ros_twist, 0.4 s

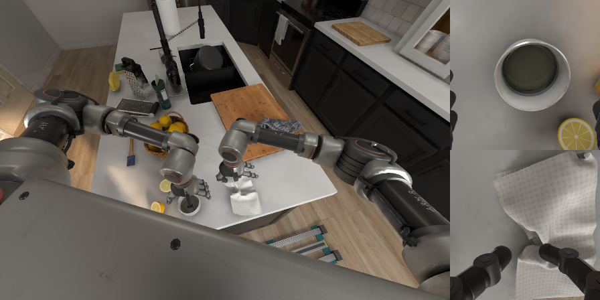R 398 68 89, 0 0 -100, 51 -86 0, 25, tips 0 -22 145, 23 103 129, 0 21 147, -23 103 129. L 283 206 96, -3 5 -100, -51 86 6, 126, tips 0 76 145, 23 -74 146, 0 -74 147, -23 -75 147. Base. Head 15 56. Camera 119 18 723, 54 14 -83, 26 -97 0

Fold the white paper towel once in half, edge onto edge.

right_twist: {linear: {x: -0.055, y: 0.005, z: -0.027}, angular: {x: 0.00, y: 0.00, z: 0.00}}
right_gripper: {position: 0.026}
right_thumb: {thumb_x: 0.000, thumb_y: 0.000, thumb_z: 0.000}
right_index: {index_x: 0.000, index_y: 0.000, index_z: 0.000}
right_middle: {middle_x: 0.000, middle_y: 0.000, middle_z: 0.000}
right_ring: {ring_x: 0.000, ring_y: 0.000, ring_z: 0.000}
left_twist: {linear: {x: 0.000, y: 0.000, z: 0.000}, angular: {x: 0.00, y: 0.00, z: 0.00}}
left_gripper: {position: 0.126}
left_thumb: {thumb_x: 0.000, thumb_y: 0.000, thumb_z: 0.000}
left_index: {index_x: 0.000, index_y: 0.000, index_z: 0.000}
left_middle: {middle_x: 0.000, middle_y: 0.000, middle_z: 0.000}
left_ring: {ring_x: 0.000, ring_y: 0.000, ring_z: 0.000}
cmd_vel: {linear: {x: 0.000, y: 0.000}, angular: {z: 0.000}}
head: {pan: 0.00, tilt: 0.00}
